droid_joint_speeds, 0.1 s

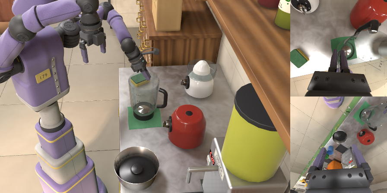R joints 148 -13 -127 45 -20 104 -134, 323 60 1360, 0 0 -100, 0 100 0, 68. L joints 71 103 -91 126 52 -52 -111, 288 382 1059, 48 20 -85, 49 -87 7, 7. Torso joints 499. Camera 1006 -475 1921, -49 57 -66, 76 65 0

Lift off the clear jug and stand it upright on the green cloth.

[0.00, 0.00, 0.00, 0.00, 0.00, 0.00, 0.00, 0.00, -0.10, -0.07, -0.18, -0.04, -0.34, 0.20, 0.27, 1.00, 0.000]
